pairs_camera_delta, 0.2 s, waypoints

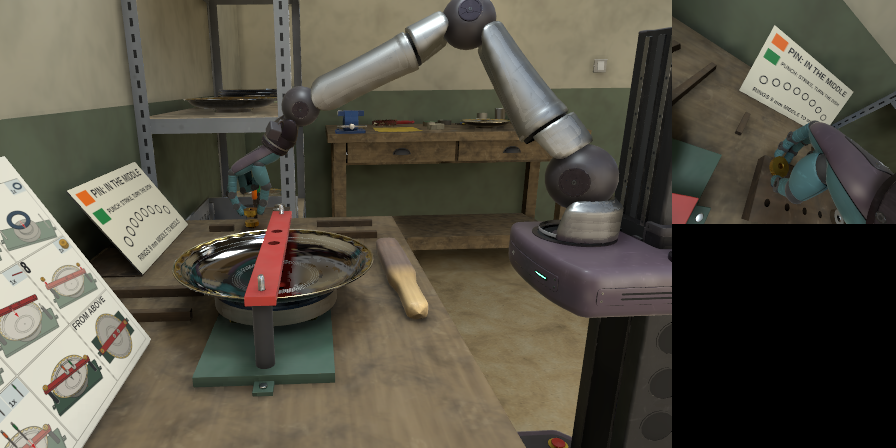R -181 -33 1015, 1 96 28, -99 -3 16, 23, tips 14 25 124, 25 63 126, 6 63 125, -10 40 61, -21 40 54. Base. Camera 1147, -1 -96 -28

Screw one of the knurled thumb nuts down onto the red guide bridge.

position x=+14 y=-13 z=-78 rotation rx=-0.2 ry=-13.9 rz=-4.1 grip=-15 thumb thumb_x=+2 thumb_y=+13 thumb_z=-3 index index_x=-2 index_y=-8 index_z=-3 middle middle_x=+0 middle_y=-4 middle_z=-1 ring ring_x=+0 ring_y=+0 ring_z=-2 little little_x=+0 little_y=+0 little_z=-2 | base forward=+0 left=+0 turn_left=+0.0
